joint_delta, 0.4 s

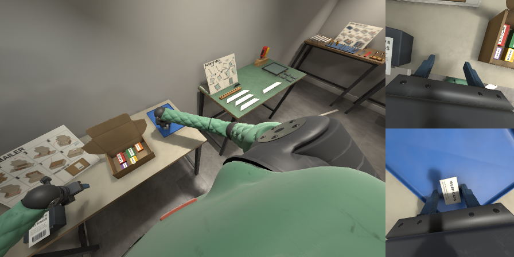R joints 28 33 -44 91 29 -85 68, 788 -274 20, 22 -14 -97, -52 -85 0, 54. L joints 26 64 -56 128 36 -73 61, 582 318 146, 37 0 -93, -1 -100 0, 70. Torso joints 932. Base. Camera 122 -44 844, 49 -38 -79, -60 -80 1

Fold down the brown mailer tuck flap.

R500500498500495501502471 L500500500499500500500500 B500500500
